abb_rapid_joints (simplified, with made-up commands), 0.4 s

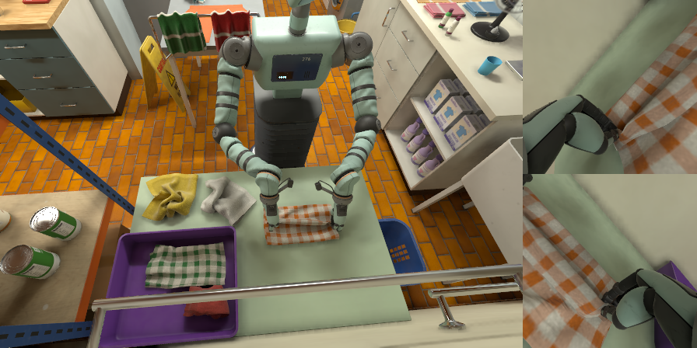R joints 56 22 -29 74 49 -92 63, 639 -130 868, -3 0 -100, 100 0 -3, 0, tips 10 39 102, 19 44 105, 2 47 105. L joints 62 18 -34 65 48 -87 65, 656 90 867, -3 0 -100, -100 0 3, 0, tips 13 -41 101, 14 -50 105, 4 -43 103. Torso joints 241. Base. Camera 920 -202 1716, -50 5 -86, 7 100 1
T_ROB_R: MoveAbsJ [55.6,22.2,-28.6,74.2,49.0,-91.9,63.2], v10, fine, tool0;
T_ROB_R: g_MoveTo 0.0;
T_ROB_R: Set_thumb [10.5,38.7,101.5];
T_ROB_R: Set_index [19.1,44.2,105.2];
T_ROB_R: Set_middle [2.3,46.9,105.2];
T_ROB_L: MoveAbsJ [62.2,18.5,-34.1,64.7,48.2,-87.5,65.1], v10, fine, tool0;
T_ROB_L: g_MoveTo 0.0;
T_ROB_L: Set_thumb [12.7,-40.9,100.7];
T_ROB_L: Set_index [14.0,-49.5,104.9];
T_ROB_L: Set_middle [3.8,-43.5,102.5];
Set_torso [240.8];
Set_base [0.0,0.0,0.0];

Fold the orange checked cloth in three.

T_ROB_R: MoveAbsJ [54.3,22.7,-29.1,76.7,46.6,-90.2,63.8], v30, fine, tool0;
T_ROB_R: Set_thumb [13.0,30.7,104.6];
T_ROB_R: Set_index [18.0,48.5,105.2];
T_ROB_R: Set_middle [3.3,48.9,105.3];
T_ROB_L: MoveAbsJ [60.8,19.1,-34.5,67.4,46.0,-86.4,66.2], v30, fine, tool0;
T_ROB_L: g_MoveTo 2.7;
T_ROB_L: Set_thumb [13.2,-28.8,103.7];
T_ROB_L: Set_index [17.0,-49.5,105.0];
T_ROB_L: Set_middle [3.8,-50.8,104.7];
Set_base [-0.1,0.0,0.0];
